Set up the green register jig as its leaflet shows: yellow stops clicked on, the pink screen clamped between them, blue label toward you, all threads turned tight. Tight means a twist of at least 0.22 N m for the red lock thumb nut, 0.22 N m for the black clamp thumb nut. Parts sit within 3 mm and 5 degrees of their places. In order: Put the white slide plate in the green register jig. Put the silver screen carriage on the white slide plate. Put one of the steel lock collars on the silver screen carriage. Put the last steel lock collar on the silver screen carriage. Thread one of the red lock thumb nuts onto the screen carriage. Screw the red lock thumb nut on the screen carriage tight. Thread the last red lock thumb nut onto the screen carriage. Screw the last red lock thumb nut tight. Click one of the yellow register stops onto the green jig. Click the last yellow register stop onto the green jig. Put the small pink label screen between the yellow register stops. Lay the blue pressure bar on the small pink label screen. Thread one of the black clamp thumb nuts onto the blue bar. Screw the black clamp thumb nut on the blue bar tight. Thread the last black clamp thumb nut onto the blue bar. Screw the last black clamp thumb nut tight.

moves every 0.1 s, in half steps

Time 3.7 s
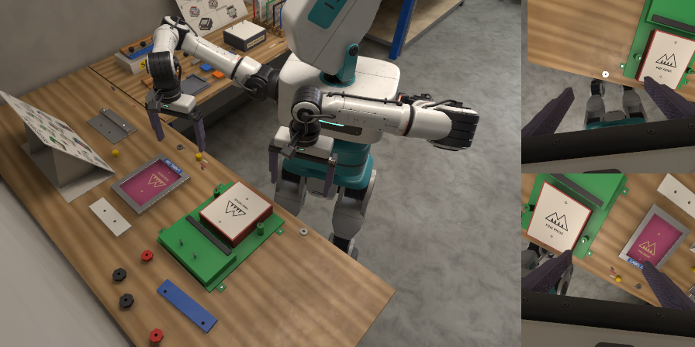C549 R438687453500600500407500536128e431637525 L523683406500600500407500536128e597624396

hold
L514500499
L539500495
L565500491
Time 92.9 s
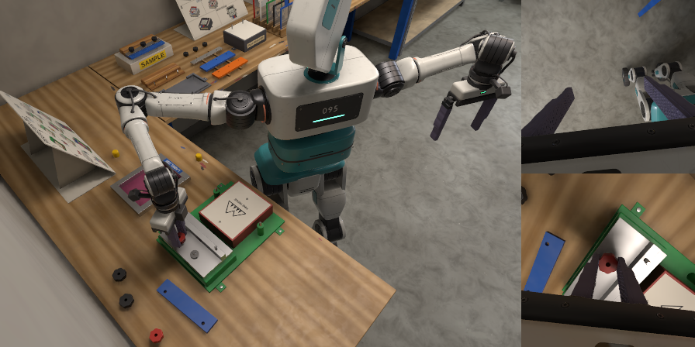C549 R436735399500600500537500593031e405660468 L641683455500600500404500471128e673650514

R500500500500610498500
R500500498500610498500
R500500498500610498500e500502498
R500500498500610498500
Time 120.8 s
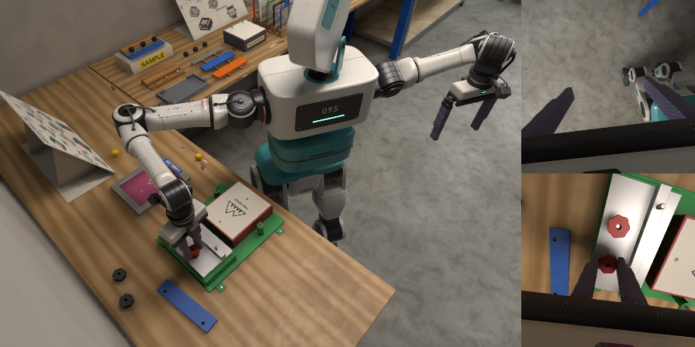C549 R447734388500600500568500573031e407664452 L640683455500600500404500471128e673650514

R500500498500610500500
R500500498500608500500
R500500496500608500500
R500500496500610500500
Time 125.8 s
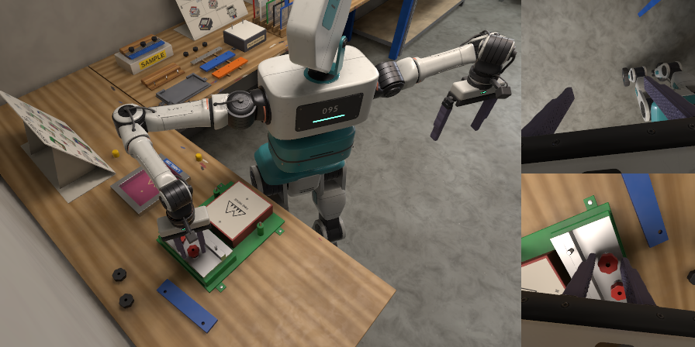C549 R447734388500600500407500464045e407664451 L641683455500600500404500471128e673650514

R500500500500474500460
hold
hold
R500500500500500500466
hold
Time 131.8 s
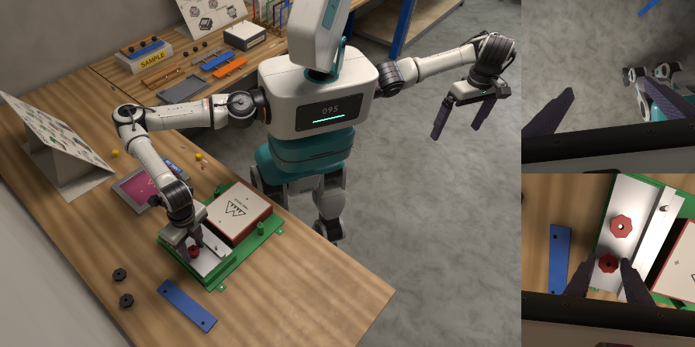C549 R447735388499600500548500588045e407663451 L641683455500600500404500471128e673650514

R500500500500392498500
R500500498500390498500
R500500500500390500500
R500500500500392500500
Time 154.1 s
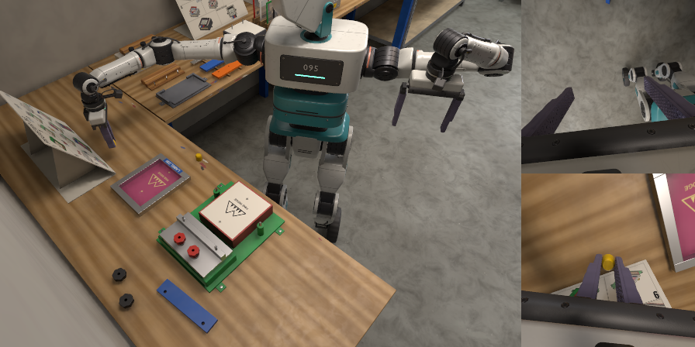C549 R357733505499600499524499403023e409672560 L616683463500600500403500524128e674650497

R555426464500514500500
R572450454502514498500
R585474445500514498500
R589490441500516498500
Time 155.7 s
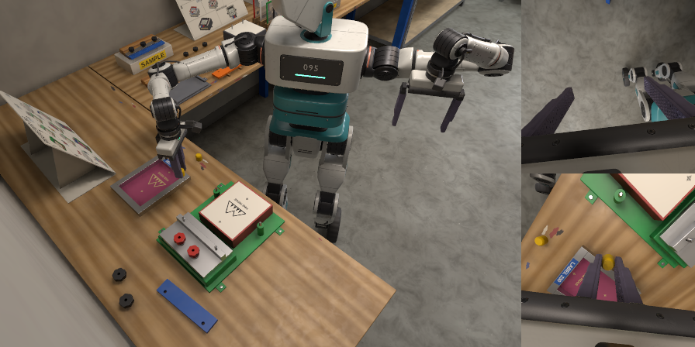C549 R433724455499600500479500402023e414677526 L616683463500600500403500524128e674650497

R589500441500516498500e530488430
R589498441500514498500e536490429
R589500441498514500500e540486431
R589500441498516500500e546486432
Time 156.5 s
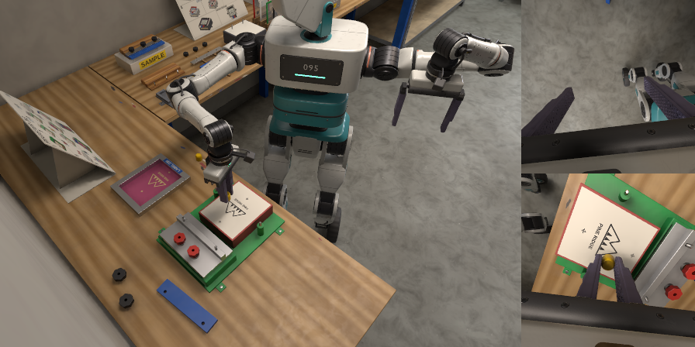C549 R473724429500600501457500410023e436673495 L616683463500600500403500524128e674650497

R587500441498514500500
R589504441498516500500
R585508443498516500500
R566526455498512500500
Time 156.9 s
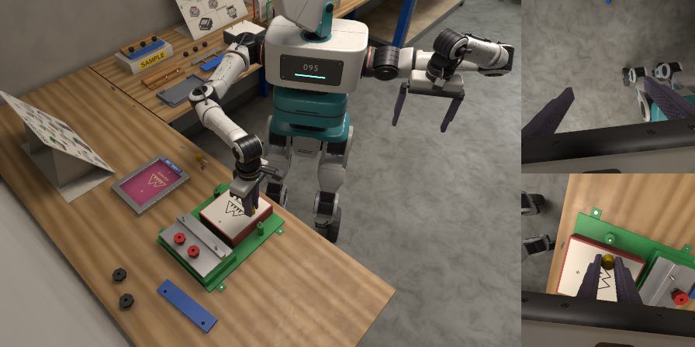C549 R492725416500600501447501415023e455671482 L616683463500600500403500524128e674650497

R545542470498508500500
R521538486
R506520495
hold
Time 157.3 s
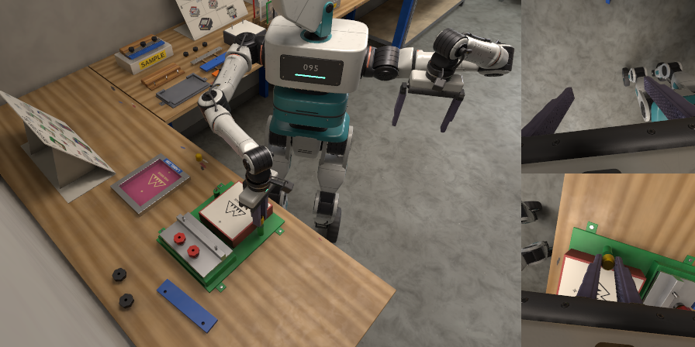C549 R496732413500600500444500417023e462673480 L616683463500600500403500524128e674650497

hold
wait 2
R500502502
R500506504
R500508502
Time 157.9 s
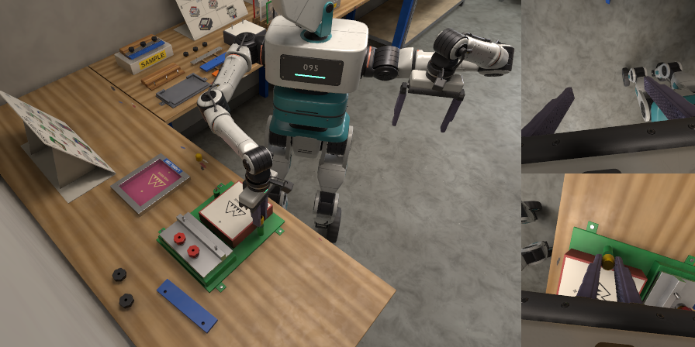C549 R496732414500600500444500417023e462674480 L616683463500600500403500524128e674650497

R500510500
R500510500
R500512500
R500512500
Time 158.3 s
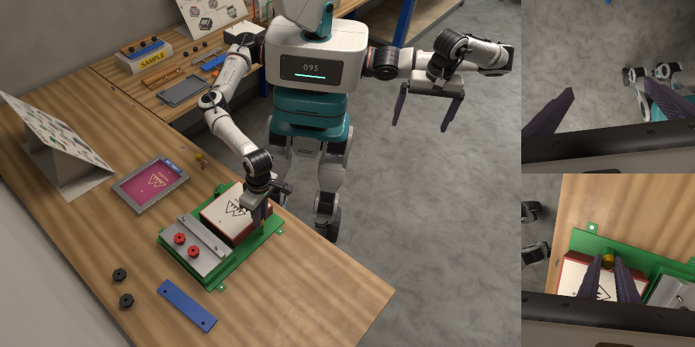C549 R496735414500600500445500417023e462675480 L616683463500600500403500524128e674650497

R500512500
R500510500
R500510500
R500512500
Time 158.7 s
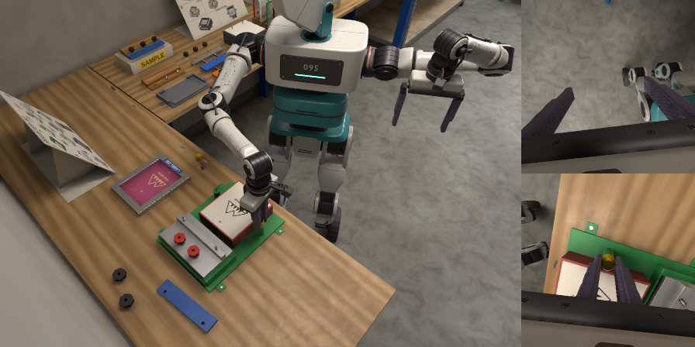C549 R496737414500600500445500417023e462676480 L616683463500600500403500524128e674650497

R500512500
R500516500
R500518500
hold
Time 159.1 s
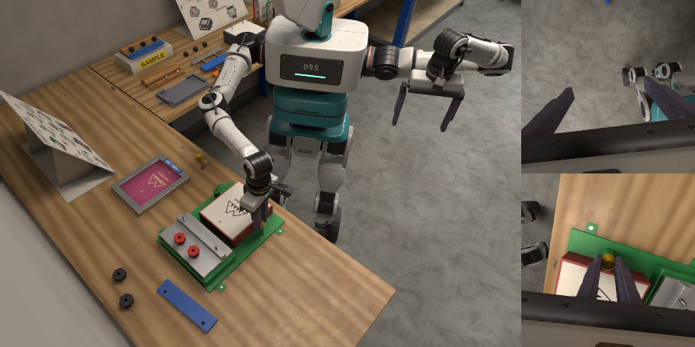C549 R496737414500600500445500417023e462676480 L616683463500600500403500524128e674650497

hold
hold
R498506500
R498496500
R498494500
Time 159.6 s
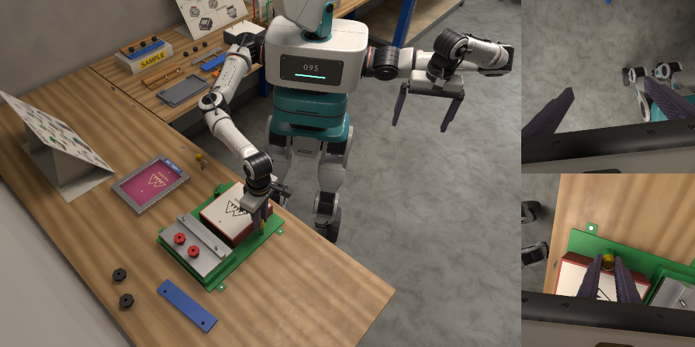C549 R496737414500600501445500417022e462676480 L616683463500600500403500524128e674650497

hold
hold
hold
R500500500500500500500
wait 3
R500500500500500500515
hold
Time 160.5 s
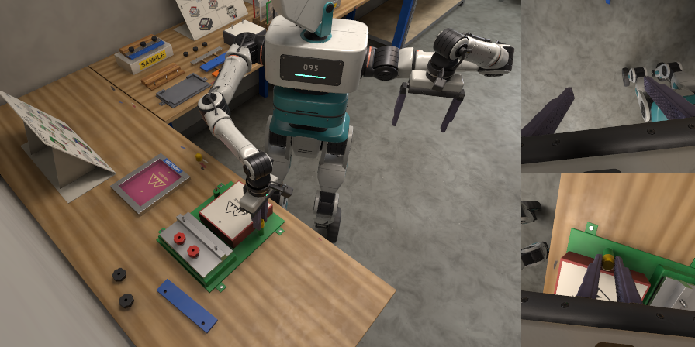C549 R496737414500600500445500417022e462676480 L616683463500600500403500524128e674650497

hold
hold
hold
hold
R500498500
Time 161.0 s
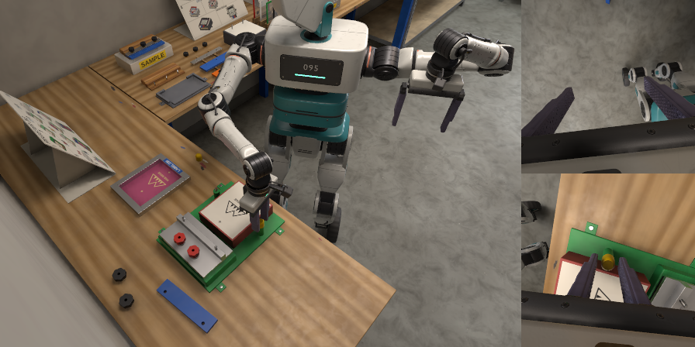C549 R496737414500600500445500417037e462676480 L616683463500600500403500524128e674650497

R500480502
R498456504500500500503
R480456526
R459470557500500500506
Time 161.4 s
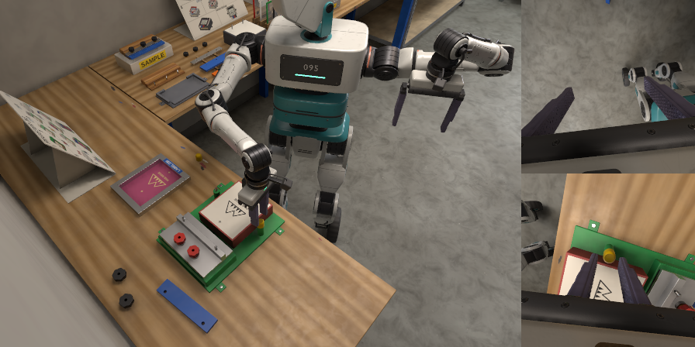C549 R494730416500600500445500417037e458673481 L616683463500600500403500524128e674650497

R443486578
R439496585500500500505
R439500587
R441502587502500500503
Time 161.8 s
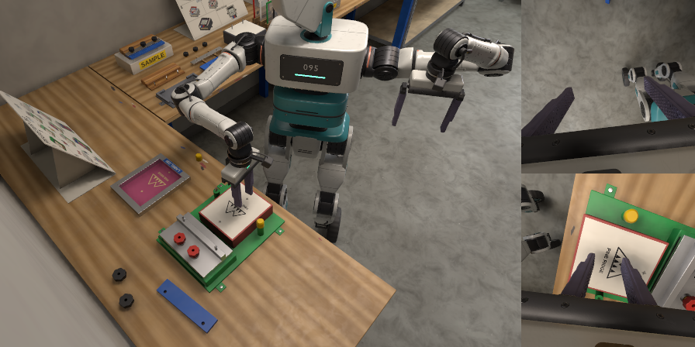C549 R482728434499600498445498417048e437676494 L616683463500600500403500524128e674650497

R441502587
R440502589504500498503
R438502589
R439502587
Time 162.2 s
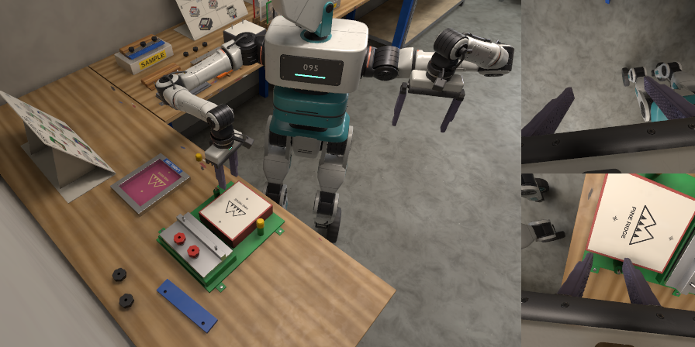C549 R468728453500600499445499417054e422677511 L616683463500600500403500524128e674650497

R441502587502500500500
R441502587
R439506587
R439508587
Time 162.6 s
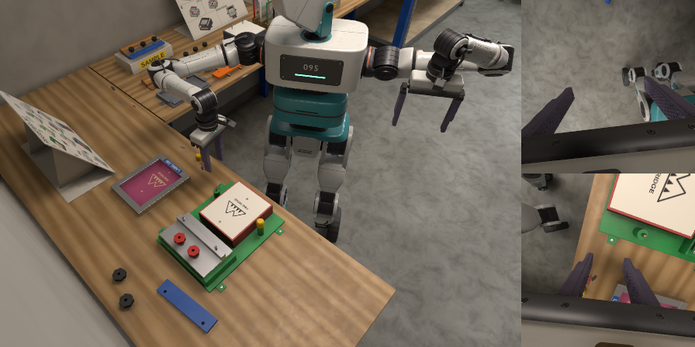C549 R455729472500600499445499417054e412676533 L616683463500600500403500524128e674650497

R441512585
R441516585
R443526582
R448534576
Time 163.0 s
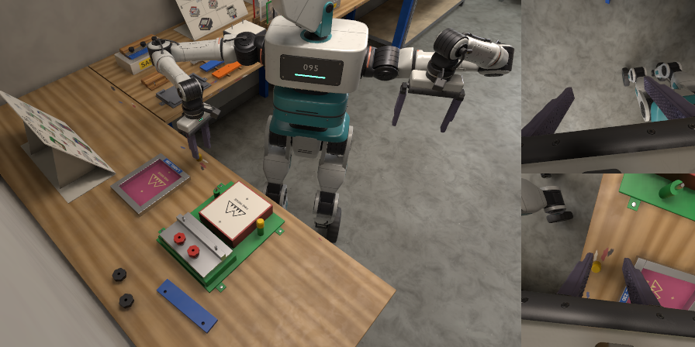C549 R442733491500600499445499417054e409671559 L616683463500600500403500524128e674650497

R461542555
R475544532
R489530515
hold
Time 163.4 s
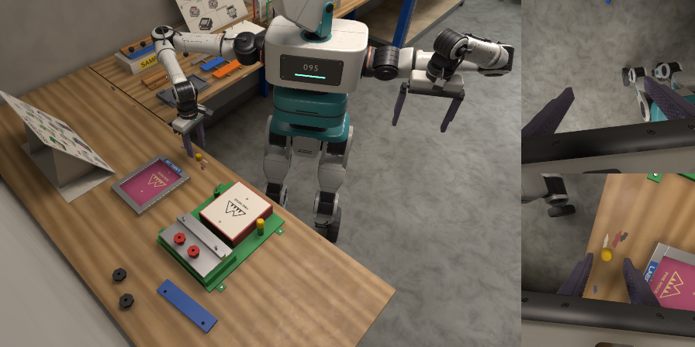C549 R436741499500600499445500417054e410667570 L616683463500600500403500524128e674650497

hold
R502522500500500502486
R504544502
R502546502502498500500
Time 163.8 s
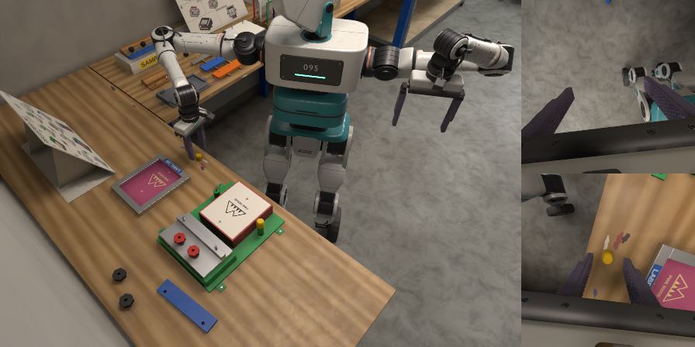C549 R437746500499600500445499417054e410667569 L616683463500600500403500524128e674650497

R500534500
R500518500
R500506500
hold
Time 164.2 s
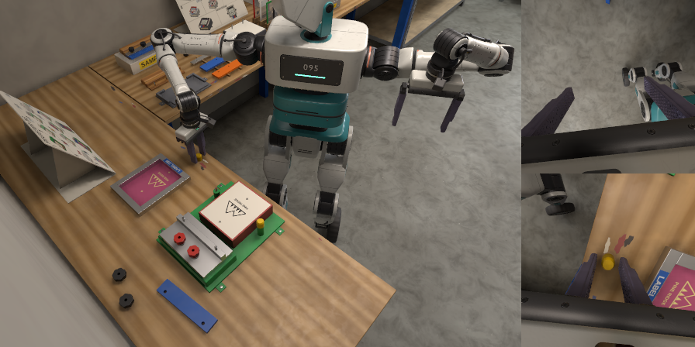C549 R437751500499600500445500416040e410668568 L616683463500600500403500524128e674650497

R500500500498500500460
hold
hold
hold
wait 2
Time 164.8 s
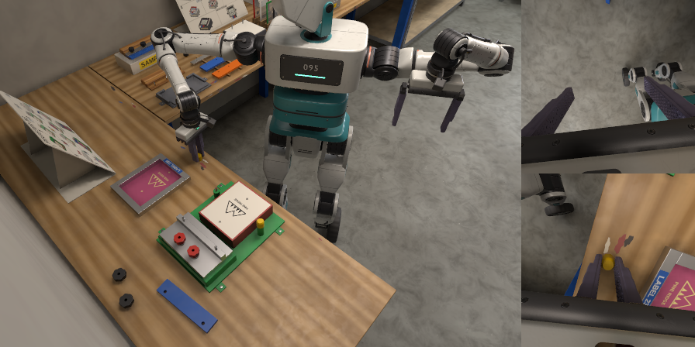C549 R437751500499600500445499416023e410668568 L616683463500600500403500524128e674650497

R500478500
R500454498
R502434494
R505420486
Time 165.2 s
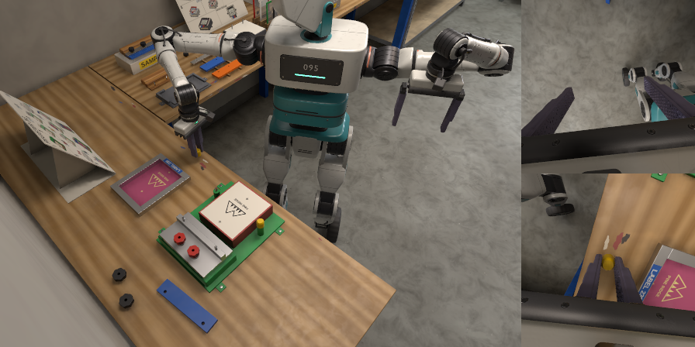C549 R437742499499600499445499416023e410667569 L616683463500600500403500524128e674650497

R512418471502502500500
R522426452
R530446432502500498500
R535464419e499522390
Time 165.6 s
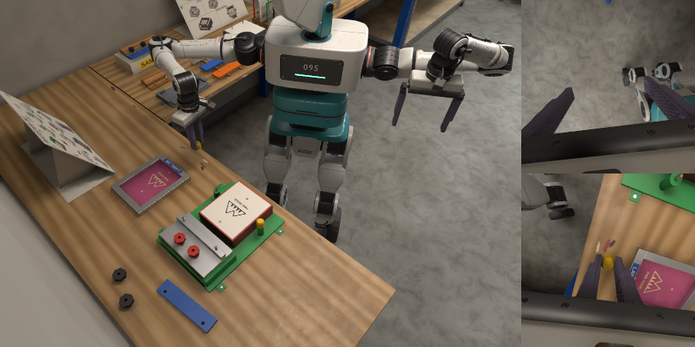C549 R441726489500600500445500417023e409671556 L616683463500600500403500524128e674650497

R538482411e507518390
R540494409e517512391
R542500409e525514398
R540500409
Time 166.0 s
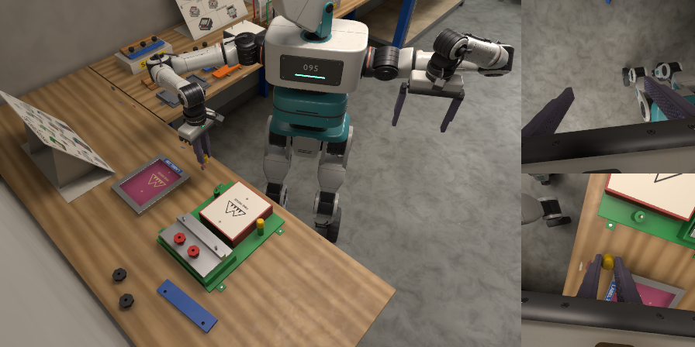C549 R450723469500600501445501417023e412674531 L616683463500600500403500524128e674650497

R539506411
R537512415
R528528432
R518542455
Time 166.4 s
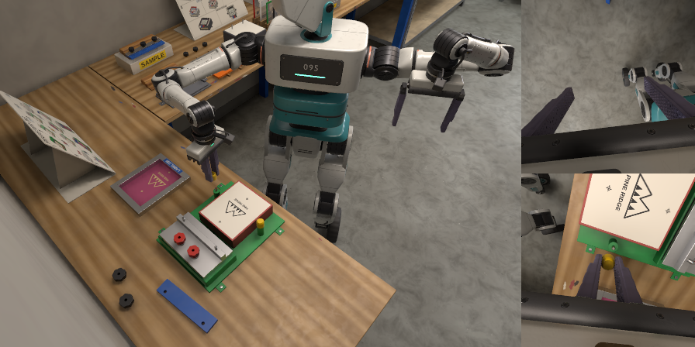C549 R457726452500600501445501417023e420677514 L616683463500600500403500524128e674650497

R508536479
R500520494
hold
R500502502
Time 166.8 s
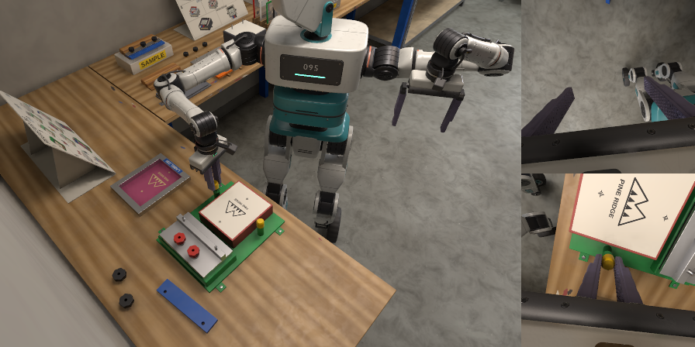C549 R458731449500600500445500417023e421679512 L616683463500600500403500524128e674650497

hold
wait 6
R500502502
hold
R502506502
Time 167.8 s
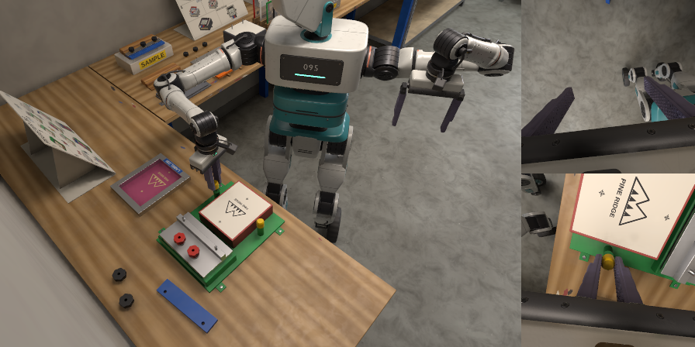C549 R458732449500600500445500417023e421679513 L616683463500600500403500524128e674650497

R502510500
R500512500
R500510500
R500510500
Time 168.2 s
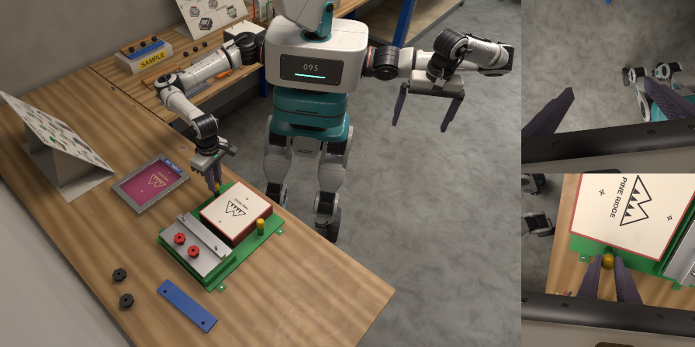C549 R459734449500600500445500417023e421680513 L616683463500600500403500524128e674650497

R500512500
R500512500
R500510500
R500510500
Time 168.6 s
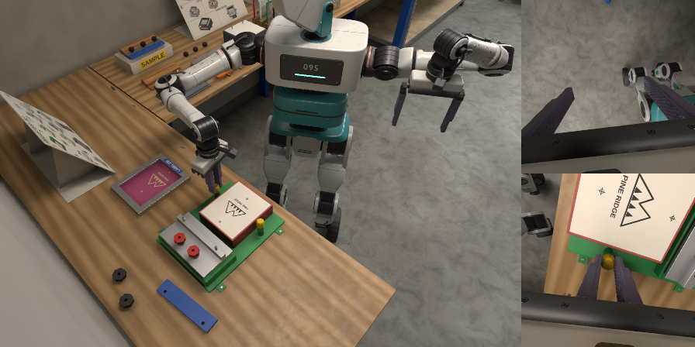C549 R459737449500600500445500417023e421681513 L616683463500600500403500524128e674650497

R500512500
R500514500
R500518500
hold
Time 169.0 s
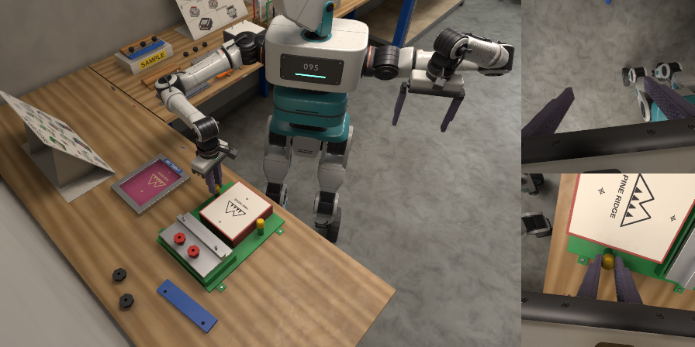C549 R459737449500600500445500417023e421681513 L616683463500600500403500524128e674650497

hold
hold
R500506502
R500496502
R500494502
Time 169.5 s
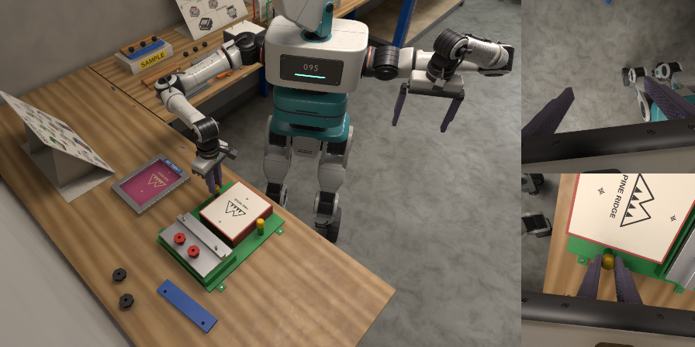C549 R459737449500600500445500417023e421681513 L616683463500600500403500524128e674650497

hold
hold
hold
R500500500500500500500
hold
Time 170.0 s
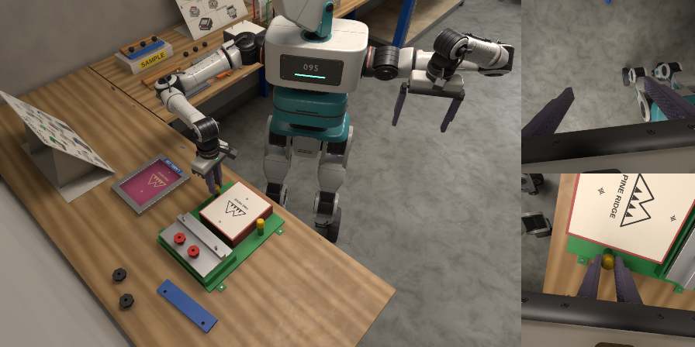C549 R459737449500600500445500417023e421681514 L616683463500600500403500524128e674650497

hold
hold
R500500502500500500515
hold
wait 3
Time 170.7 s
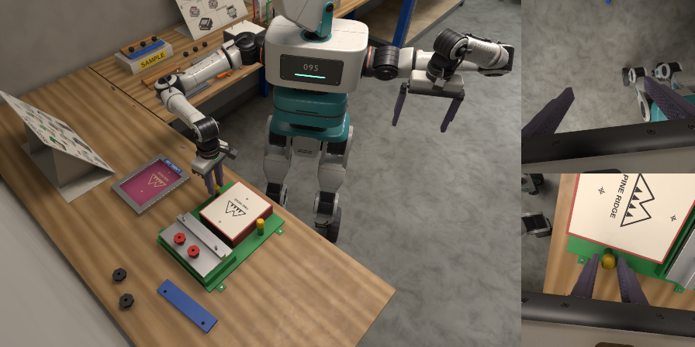C549 R459737449500600500445500417038e421681514 L616683463500600500403500524128e674650497

hold
R500498498
R494474500
R486448501502498500505
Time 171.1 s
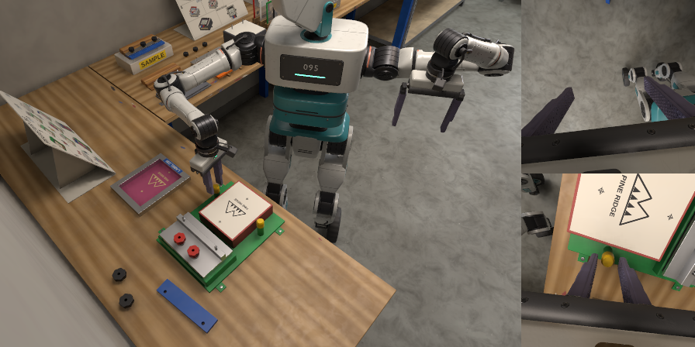C549 R458733449500600500445500417042e421681513 L616683463500600500403500524128e674650497

R461452505502480500500
R435476507500454500505
R421492509500440498500
R421498509500434500504
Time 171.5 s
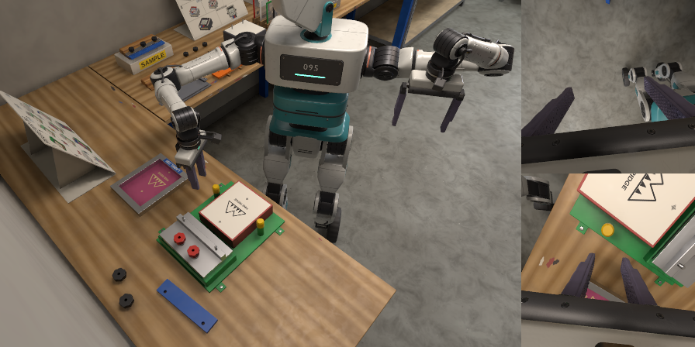C549 R443728451501600501477501403052e417677518 L616683463500600500403500524128e674650497

R421502508500432500500
R421506508500432500500
R421510509500432502500
R421516509500432502500
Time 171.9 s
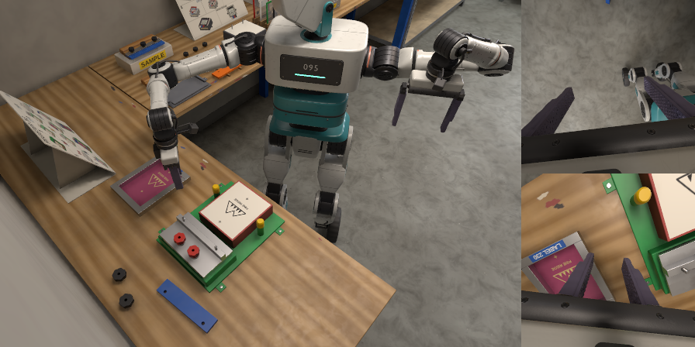C549 R426730453500600501529501404052e414676525 L616683463500600500403500524128e674650497

R425522508500432500500
R429530508498432500500
R445542507498444500500
R463550505500460502500
